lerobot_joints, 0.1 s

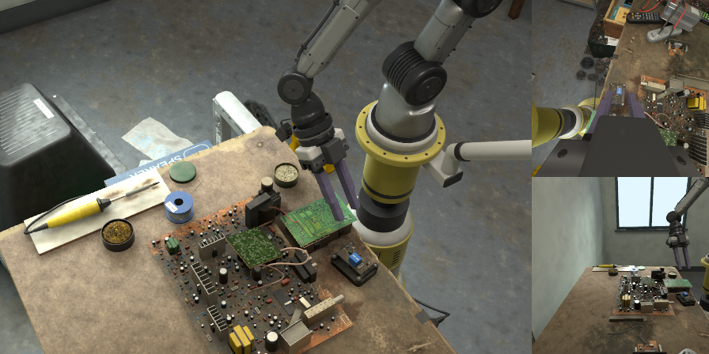R joints 3 -28 67 104 44 57 -136, 221 127 153, -12 59 -80, 98 20 0, 28. Camera 762 723 1177, -34 -54 -77, -86 50 3
{"j1.pos": 3.3, "j2.pos": -27.9, "j3.pos": 67.1, "j4.pos": 103.9, "j5.pos": 44.2, "j6.pos": 56.9, "j7.pos": -136.3, "grip.pos": 35}

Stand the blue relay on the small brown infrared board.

{"done": true}
